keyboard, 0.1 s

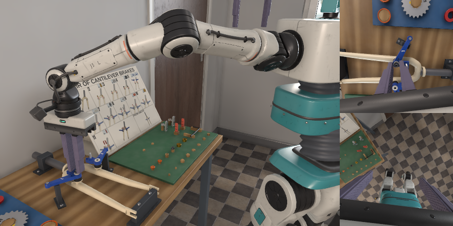R 325 43 1093, 0 100 0, 94 0 34, 128. L -261 413 615, 0 100 0, -95 0 32, 17. Base. Camera 513, 0 37 93, 100 -1 0

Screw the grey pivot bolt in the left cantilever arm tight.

L> f1 q13
